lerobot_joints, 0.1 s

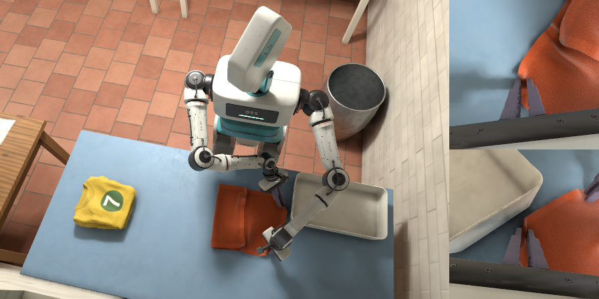R joints 79 -11 -116 96 36 -60 87, 361 206 20, 42 41 -81, 70 -72 0, 13. L joints 75 26 -90 63 -99 75 -7, 581 183 16, 5 -4 -100, -71 -70 -1, 13. Torso joints 386. Base. Camera 806 9 1536, -40 -7 -91, -19 98 1
{"right_j1.pos": 79.2, "right_j2.pos": -11.5, "right_j3.pos": -116.2, "right_j4.pos": 96.3, "right_j5.pos": 36.3, "right_j6.pos": -59.8, "right_j7.pos": 87.0, "right_grip.pos": 10, "left_j1.pos": 74.9, "left_j2.pos": 26.1, "left_j3.pos": -89.5, "left_j4.pos": 63.4, "left_j5.pos": -99.3, "left_j6.pos": 75.0, "left_j7.pos": -7.0, "left_grip.pos": 10, "t1.pos": 386.4, "forward.pos": 0.0, "left.pos": 0.0, "turn_left.pos": 0.0}

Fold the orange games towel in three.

{"right_j1.pos": 78.8, "right_j2.pos": -10.8, "right_j3.pos": -116.6, "right_j4.pos": 96.2, "right_j5.pos": 35.6, "right_j6.pos": -59.5, "right_j7.pos": 87.3, "right_grip.pos": 5, "left_j1.pos": 74.5, "left_j2.pos": 25.9, "left_j3.pos": -89.6, "left_j4.pos": 63.3, "left_j5.pos": -99.1, "left_j6.pos": 75.0, "left_j7.pos": -6.9, "left_grip.pos": 5, "t1.pos": 385.8, "forward.pos": -0.1, "left.pos": 0.0, "turn_left.pos": 0.0}
